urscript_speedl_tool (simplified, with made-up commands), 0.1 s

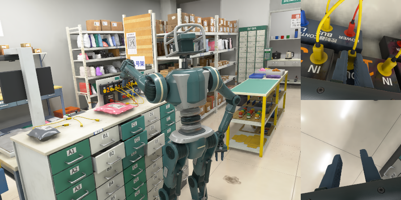R 502 931 1633, 1 100 0, -100 1 -5, 34. L -247 324 1882, -32 92 22, -60 -2 -80, 13. Base. Camera 1515, -1 24 97, 100 6 0

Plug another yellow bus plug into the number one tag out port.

right: speedl(in_tool([0.000, 0.000, 0.000, 0.00, 0.00, 0.00]), a=5)
right: rq_move(177)
left: speedl(in_tool([0.008, -0.003, -0.004, 0.00, 0.00, 0.00]), a=5)
left: rq_move(255)
set_base([0.000, 0.000, 0.00])
